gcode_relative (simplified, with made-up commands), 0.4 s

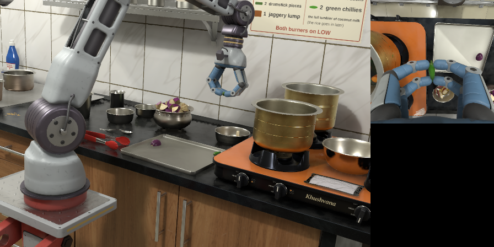R 763 -243 220, -13 0 -99, -4 100 0, 6, tips 18 -12 130, 18 10 130, -18 9 130, -18 -9 130. Camera -476 -845 509, 83 49 -27, 53 -85 6

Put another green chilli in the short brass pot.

G91 G1 X-6.7 Y-91.3 Z25.9 A-0.3 B2.6 C-1.8 S0.0
